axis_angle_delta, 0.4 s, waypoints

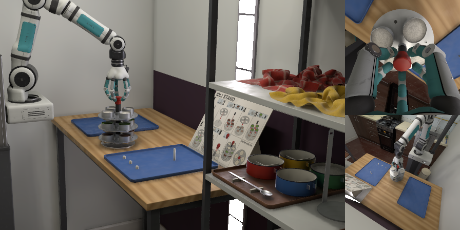R 463 -127 231, 0 0 -100, -20 -98 0, 43, tips 0 -30 146, 28 -9 146, 17 24 146, -18 23 147, -28 -9 146. Base. Camera -348 -2233 707, 45 86 -24, 89 -46 2

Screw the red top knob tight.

position: 0.0 0.0 0.0; rotation: 0.00 0.00 1.00 49.3; gripper: 4.2; thumb: 0.0 0.1 0.0; index: -0.1 0.0 0.0; middle: 0.0 0.0 0.0; ring: 0.0 0.0 0.0; little: 0.0 0.0 0.0
base: 0.0 0.1 0.0
